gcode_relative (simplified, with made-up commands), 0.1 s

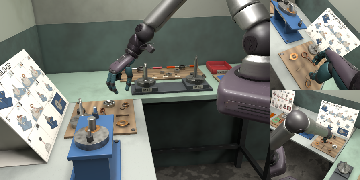R 526 107 108, 1 0 -100, 54 84 1, 33, tips 15 23 124, 24 71 125, 6 71 125, -10 40 66, -21 39 60. Base. Camera -17 837 491, 50 -77 -40, -84 -53 -4

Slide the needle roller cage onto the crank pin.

G91 G1 X1.7 Y-4.7 Z-3.5 A0.0 B0.1 C-4.4 S32.6
